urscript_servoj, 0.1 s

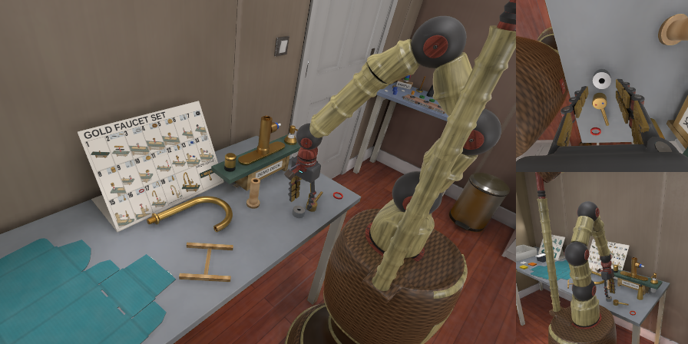R joints -18 -13 42 120 -12 34 116, 360 71 69, -1 -13 -99, 100 3 -1, 59. Torso joints 111. Base. Camera -162 857 818, 57 -59 -57, -67 -74 9
servoj([-0.3070, -0.2237, 0.7285, 2.0886, -0.2103, 0.6014, 2.0204])
rq_move(141)
set_torso([0.111])
set_base([0.000, 0.000, 0.0000])

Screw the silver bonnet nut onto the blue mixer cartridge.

servoj([-0.3414, -0.2210, 0.7402, 2.0860, -0.2494, 0.6079, 2.0972])
set_base([0.000, 0.000, 0.0006])
